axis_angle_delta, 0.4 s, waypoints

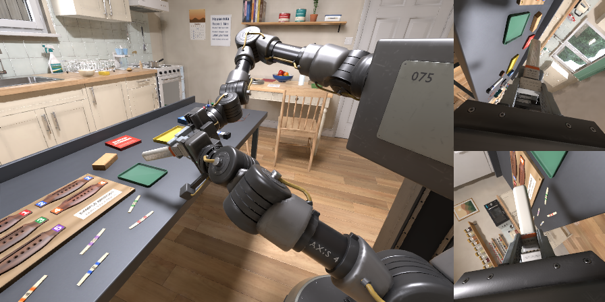R 558 -345 147, 87 31 -39, -43 7 -90, 31. L 538 -314 159, 22 -96 -18, 43 -7 90, 39. Camera 639 189 401, -35 -82 -44, -92 38 2

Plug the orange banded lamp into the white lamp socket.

right position: -0.9 0.9 0.4; rotation: 0.27 0.04 0.96 1.2; gripper: 0.0
left position: 0.3 -0.2 -0.2; rotation: 0.47 0.01 0.88 0.5; gripper: 0.0
